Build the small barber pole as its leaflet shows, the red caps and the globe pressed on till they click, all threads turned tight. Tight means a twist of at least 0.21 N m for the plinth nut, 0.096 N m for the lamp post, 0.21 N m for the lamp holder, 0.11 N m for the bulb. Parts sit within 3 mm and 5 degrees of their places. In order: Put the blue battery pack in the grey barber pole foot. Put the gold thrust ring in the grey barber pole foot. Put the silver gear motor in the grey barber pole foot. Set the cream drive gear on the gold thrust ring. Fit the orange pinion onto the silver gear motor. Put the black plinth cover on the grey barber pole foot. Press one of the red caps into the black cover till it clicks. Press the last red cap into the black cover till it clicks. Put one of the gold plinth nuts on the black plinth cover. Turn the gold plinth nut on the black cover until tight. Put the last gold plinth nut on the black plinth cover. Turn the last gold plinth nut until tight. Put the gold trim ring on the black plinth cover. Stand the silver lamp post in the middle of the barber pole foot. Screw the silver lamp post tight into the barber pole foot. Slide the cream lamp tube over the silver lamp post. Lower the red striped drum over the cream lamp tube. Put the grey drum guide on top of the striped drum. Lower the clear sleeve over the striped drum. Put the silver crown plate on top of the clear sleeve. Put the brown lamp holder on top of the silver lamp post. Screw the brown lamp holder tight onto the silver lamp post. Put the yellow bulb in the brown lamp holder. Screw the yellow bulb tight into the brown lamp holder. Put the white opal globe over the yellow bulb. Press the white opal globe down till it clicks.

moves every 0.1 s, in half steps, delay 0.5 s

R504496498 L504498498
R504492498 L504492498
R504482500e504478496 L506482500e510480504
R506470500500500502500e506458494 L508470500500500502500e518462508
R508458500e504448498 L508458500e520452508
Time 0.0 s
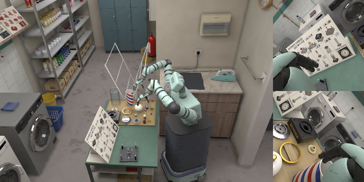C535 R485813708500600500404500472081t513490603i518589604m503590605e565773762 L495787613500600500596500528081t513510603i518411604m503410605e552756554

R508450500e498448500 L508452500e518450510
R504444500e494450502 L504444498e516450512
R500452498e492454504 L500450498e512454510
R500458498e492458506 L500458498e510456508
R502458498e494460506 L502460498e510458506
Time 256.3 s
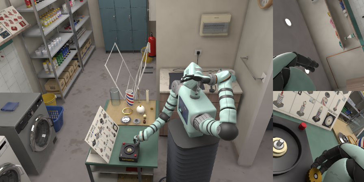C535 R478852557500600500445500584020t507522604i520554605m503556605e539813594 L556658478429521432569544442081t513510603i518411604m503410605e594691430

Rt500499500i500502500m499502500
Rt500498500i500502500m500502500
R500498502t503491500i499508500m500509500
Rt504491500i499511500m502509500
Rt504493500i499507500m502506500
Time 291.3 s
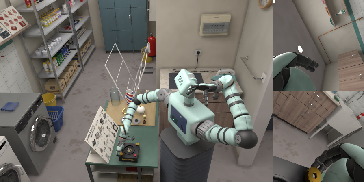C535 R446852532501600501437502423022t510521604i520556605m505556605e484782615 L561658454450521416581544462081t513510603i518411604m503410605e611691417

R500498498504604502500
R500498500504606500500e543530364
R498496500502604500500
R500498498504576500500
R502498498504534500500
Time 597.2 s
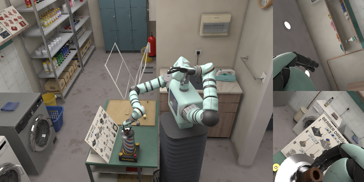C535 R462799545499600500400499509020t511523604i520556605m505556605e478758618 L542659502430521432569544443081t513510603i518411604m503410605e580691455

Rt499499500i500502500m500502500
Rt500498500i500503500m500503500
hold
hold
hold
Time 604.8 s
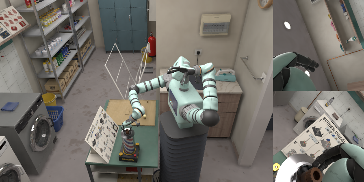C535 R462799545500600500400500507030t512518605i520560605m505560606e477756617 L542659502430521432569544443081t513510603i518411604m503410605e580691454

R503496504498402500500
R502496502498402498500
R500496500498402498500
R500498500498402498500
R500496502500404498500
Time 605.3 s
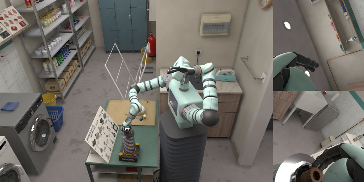C535 R462799545500600502417501445029t513518605i520561605m505560606e478762630 L541658502430521432569544443081t513510603i518411604m503410605e580691454

R500496502500404498500e498506460
R502496500500402498500
R504496499500402498500
R502494502500402500500
R502496502500402500500
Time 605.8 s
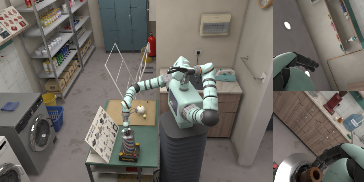C535 R462799545499600501494501400029t513518605i520561605m505560606e479764638 L542658502430521432569544443081t513510603i518411604m503410605e580691454

R504496501500402500500
R504496501502418502500
R502496502502456502500
hold
hold
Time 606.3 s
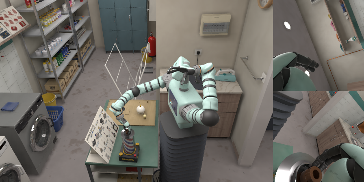C535 R462799545500600500577500436029t513518605i520561605m505560606e478762622 L541658502430521432569544443081t513510603i518411604m503410605e580691454

hold
hold
hold
R502498502
hold
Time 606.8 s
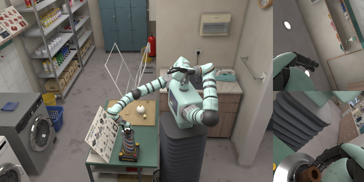C535 R462799544500600500598500478029t513518605i520561605m505560606e480756605 L542659501430521432569544443081t513510603i518411604m503410605e580691455

hold
hold
R501496506t500503500i500498500m500497500
Rt500506500i500495500m500494500
Ri500495500
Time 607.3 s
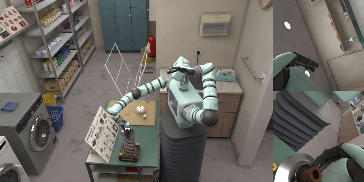C535 R462799545500600500597500478029t513518605i520561605m505560606e480756605 L541658502430521432569544443081t513510603i518411604m503410605e580691454

R502496502500504500500t500505500i500494500m500499500
R502496502500508500500t500502500i500499500m500497499
R503498504498518500500t501508498i499497499m500495498
R503498504498548500500t501514496i499494498m500492497
R501498504500580500500i499495498
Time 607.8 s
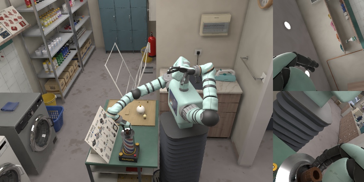C535 R462799545500600500597500478024t513521605i520558606m505558606e480756606 L541658502430521432569544443081t513510603i518411604m503410605e580691455

R501498504500594500500i499495498
R503496504498596500500t502515495i499494498m499492497
R503496504498596500500t502516495i499493498m499491497
R500498502498596500500i499492498
R500496502498596500500
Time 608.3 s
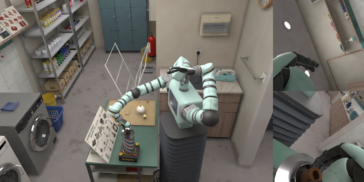C535 R462799545499600501588501452021t512522605i520556605m506557606e479758612 L541659502430521432569544443081t513510603i518411604m503410605e580691455

R502496502498596500500e502492540
R502496502498596500500
R500496502498596500500
R500498502498596500500e496494480
R500496502498598500500
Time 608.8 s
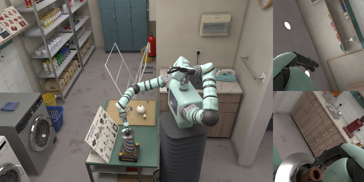C535 R462799545499600502515502401020t512523604i521556605m505556606e478763634 L542658502430521432569544443081t513510603i518411604m503410605e580691454

R500496502498598500500
R500496502500598500500
R500496502502598500500
R500496502502590502500
R500496502500556502500
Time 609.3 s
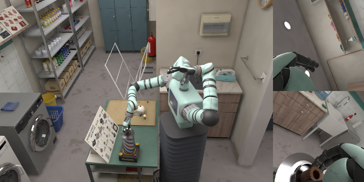C535 R462799545500600500431500427020t512523604i521556605m505556606e478761638 L542659502430521432569544443081t513510603i518411604m503410605e580691454

R501496504
Rt503517495
hold
Rt503513497i499495499m500494498
Rt500505499i500498499m500498499
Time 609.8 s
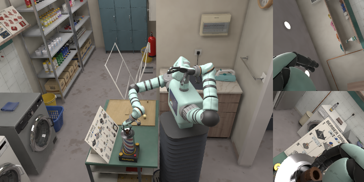C535 R462799545500600500400500504020t512523604i521555605m505556606e477755620 L542659501430521432569544443081t513510603i518411604m503410605e580691454

Rt499500500i500501500m500501500
Rt499499500i500501500m500502500
Rt499498500i500502500m500502500
Rt500498500i500503500m500503500
Rt500498500i500503500m500503500
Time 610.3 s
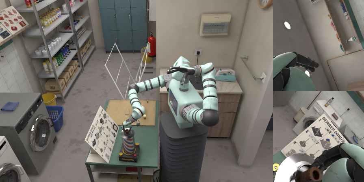C535 R462799545499600500400499508021t513522605i521555605m505556606e477753618 L542658502430521432569544443081t513510603i518411604m503410605e580691455

Ri500502500
hold
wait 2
R503498504500496500500i499501500
R503498504500486500500
R503496504500454500500
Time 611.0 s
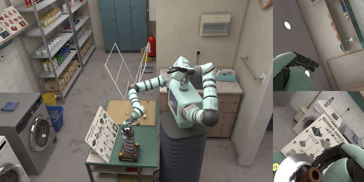C535 R462799545500600500400500508029t512518605i521560605m505561606e477753618 L541659502430521432569544443081t513510603i518411604m503410605e580691454

R501496504500422500500
R501498504500406500500
R501496504498402500500
R501496504498402500500
R500498502500402500500
R500498502500400498500
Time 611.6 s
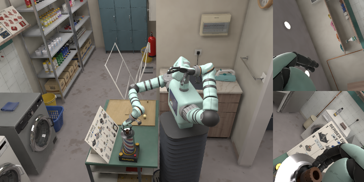C535 R462799545500600501401500484030t512518605i520560605m505561606e477756622 L542659501430521432569544443081t513510603i518411604m503410605e580691454

R500496502498402498500
R500494500498402498500e501512487
R500496500498402498500
R502496502498402498500
R502496502500402500500
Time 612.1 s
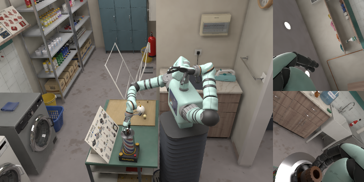C535 R462800545499600502454501411030t512518605i520560605m505561606e478761638 L542658502430521432569544443081t513510603i518411604m503410605e580691454

R502496500500404500500
R502496500500404500500
R502496502502402500500
R504496501502408502500
R502496502500444502500
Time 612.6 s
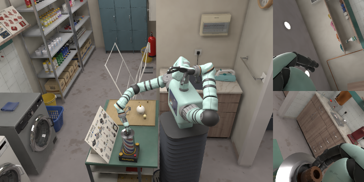C535 R462799545500600500543500410030t512518605i520560605m505561606e478763633 L541658502430521432569544443081t513510603i518411604m503410605e580691454

R503496504502480502500
R501496506
hold
hold
Rt501504499i500498500m500496499
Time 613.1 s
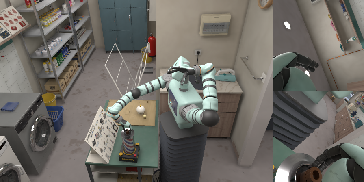C535 R462799545501600499597499475030t512518605i520560605m505561606e479757609 L541659502430521432569544443081t513510603i518411604m503410605e580691455

R502498502500502502500t501507499i500496500m500494499
Rt501506500m500494500
R502496502500504500500t500501500i500496500m500498500
R502496502500510500500t500501500i500499500
R503496504500518500500t501508498i500497499m500497498
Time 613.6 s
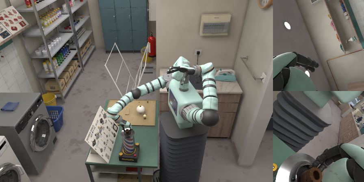C535 R462799545500600500598500478030t512518605i520560605m505561606e480755605 L541658502430521432569544443081t513510603i518411604m503410605e580691455

R501498504498548500500t501515496i499495499m500494498
R500498502498580500500t502517495i499494498m500493497
R501496504498594500500t502517495i499493498m500492497
R503496504498596500500i499492498
R503498504498596500500
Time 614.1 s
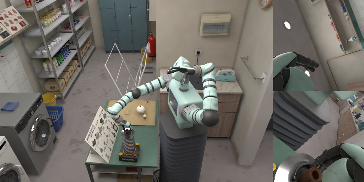C535 R462799545499600501596501472024t512521605i520557605m505557605e480756607 L542658502430521432569544443081t513510603i518411604m503410605e580691455

R502498502498598498500
R502496502498598498500
R503496504498596500500e502490540
R502498502498596500500
R502498502498596500500
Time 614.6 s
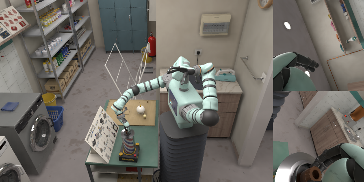C535 R462799545499600501550502413021t512523604i520557605m506556605e478762627 L541658502430521432569544443081t513510603i518411604m503410605e580691454

R502498502498596502500
R502496502500598502500
R502496502500598502500
R500498500500596502500t504516495
R500496500500596502500
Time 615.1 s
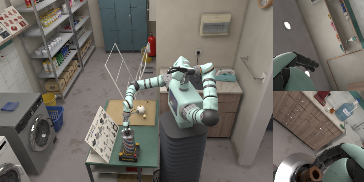C535 R462799545500600501461501408021t512523604i520557605m506556605e478760639 L541658502430521432569544443081t513510603i518411604m503410605e580691454

R502496502500590502500
R500496502502556502500
R500496502502520502500
R500496502
hold
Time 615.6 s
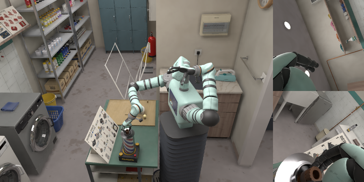C535 R462799545501600500403501474021t512523604i520556605m506556605e476756628 L542659502430521432569544443081t513510603i518411604m503410605e580691454

Rt502512497i499494499m499494499
Rt501504499i500498499m500498499
Rt500499500i500501500m500501500
Rt500499500m500502500
Rt500499500i500502500m500502500
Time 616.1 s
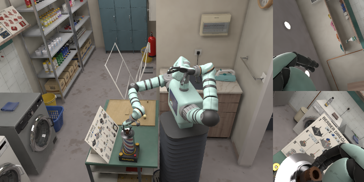C535 R462799545500600500400500508021t513523604i520556605m506556605e477751618 L542658502430521432569544443081t513510603i518411604m503410605e580691454

Rt500498500i500503500m500502500
Ri500502500
hold
hold
R503498504500496500500m500501500
R503498504500486500500
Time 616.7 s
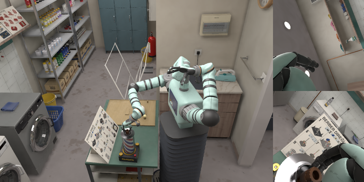C535 R462799545500600500400500508025t512520604i520558605m505558605e477751617 L542659502430521432569544443081t513510603i518411604m503410605e580691454

R503496504500454500500
R501496504500422500500
R501498506500406500500
R501498506500402500500
R501496504498400500500
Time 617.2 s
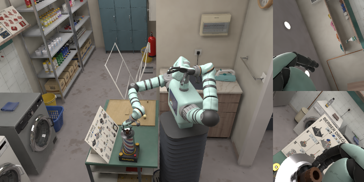C535 R462799545500600500400500506028t512519604i520560605m505559605e477751618 L541659502430521432569544443081t513510603i518411604m503410605e580691454

R500496502498400498500
R500496500498402498500
R500496500498402500500
R500496502500404500500e501514487
R500496502500404498500
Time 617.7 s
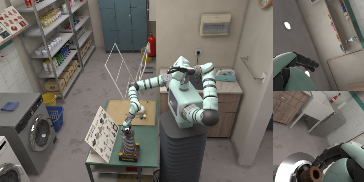C535 R462800545500600502424501434029t512519604i520560605m505560605e477758633 L541658502430521432569544443081t513510603i518411604m503410605e580691454

R502496500500402498500
R502496500500402498500
R502496502500402498500
R504496499500402500500
R504496499500402502500
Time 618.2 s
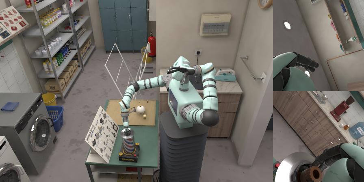C535 R462800545499600501507502400029t512519604i520560605m505560605e478760638 L541659502430521432569544443081t513510603i518411604m503410605e580691454

R502496502502410502500
R502496502502444502500
R503496504502480502500
hold
hold
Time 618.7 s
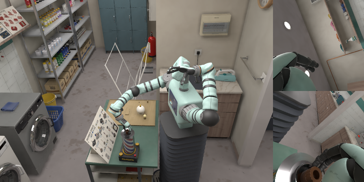C535 R462800545500600499584500446029t512519604i520560605m505560605e478759619 L541658502430521432569544443081t513510603i518411604m503410605e580691454

hold
hold
Rt501505500i500495500m500495500
hold
R502496502500502500500m500495500
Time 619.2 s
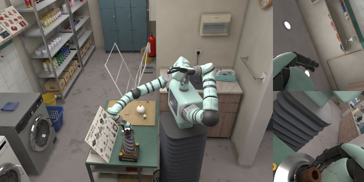C535 R462799545500600500598500478029t512519604i520560605m505560605e480755606 L542658502430521432569544443081t513510603i518411604m503410605e580691455

R502496502500504500500t500501500i499500500m500499500
R501498504500508500500t500507498i499498499m500497498
R501498504498518500500t501514496i499495498m500495497
R502498502498548500500t501517495i499492498m500492497
R502496502500580500500
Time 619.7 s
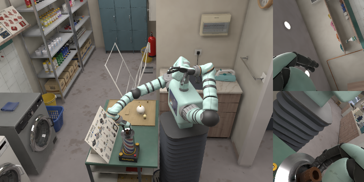C535 R462799545500600500597501478024t513520605i521557605m505557605e480755606 L541659502430521432569544443081t513510603i518411604m503410605e580691454

R503496504500594500500
R503496504498596500500t502515496m499493498
R500496502498596500500
R500498502498596500500
R500498502498596500500
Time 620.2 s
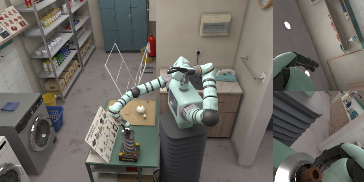C535 R462799545499600501587501452021t512522604i520556605m506556605e479757612 L541659502430521432569544443081t513510603i518411604m503410605e580691455

R500498502498596500500
R500498502498596500500t505515496e499486516
R500498502498596500500
R500498502498596500500t508515496m500492497
R500498502498598500500
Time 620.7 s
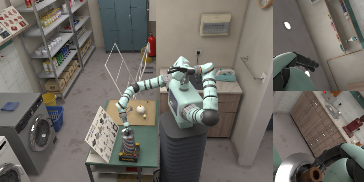C535 R462799545499600501515502401020t510523604i520555605m505556605e478761635 L542658502430521432569544443081t513510603i518411604m503410605e580691454

R500498502500598500500
R500496502500598500500
R500498502500598500500t510515496i498493498
R502496500500592502500
R504496499500558502500t513515496m499494498
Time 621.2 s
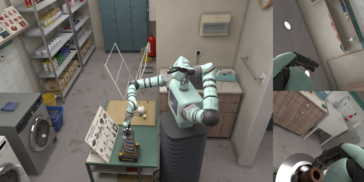C535 R462800545500600500431500427020t508523604i521555605m505556605e477757638 L542659502430521432569544443081t513510603i518411604m503410605e580691454

Rt513514496i498491497m500497499
R503496495
hold
hold
R502498500500500500500
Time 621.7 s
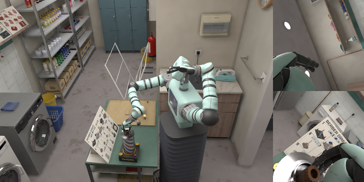C535 R461799546499600500400499504016t507525603i521556605m505552603e476750620 L541658503430521432569544443081t513510603i518411604m503410605e580691454

hold
hold
hold
Rt512511497i498491498m499499500
R501496494t505505499i499496499
R502496491501502496500t500499500i500501500m500501500
